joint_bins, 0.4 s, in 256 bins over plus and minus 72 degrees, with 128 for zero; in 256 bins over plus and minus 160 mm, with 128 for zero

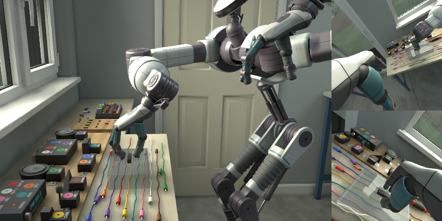R joints 115 -4 -95 87 49 -94 105, 689 298 77, 0 1 -100, 98 -21 0, 27, tips 21 34 153, 30 82 155, 6 82 155. L joints 102 131 -53 128 112 -63 3, 362 582 369, 0 0 -100, -100 0 0, 119, tips 22 14 152, 30 -130 154, 6 -130 154. Torso joints 388. Base. Camera 872 1303 487, -29 -93 -25, -96 30 0

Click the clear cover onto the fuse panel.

125 128 130 127 125 127 126 58 128 128 128 128 128 128 128 128 128 128 128 128 128 128 128 128 255 128 128 128 128 128 128 128 128 128 127 128 128 128
